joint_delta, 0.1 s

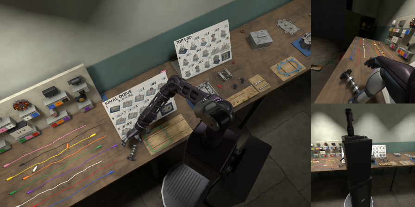R joints 71 20 -123 82 16 3 94, 437 82 82, -29 41 -87, 69 72 11, 81, tips 13 -11 102, 18 93 101, 3 96 100, -11 99 97, -24 96 79. Torso joints 796. Base. Camera 16 325 1407, 31 -36 -88, -81 -58 -5

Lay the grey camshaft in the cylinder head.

R533465452472476556478500t500495498i500503499m500501500r500500500l500500500 B500500500
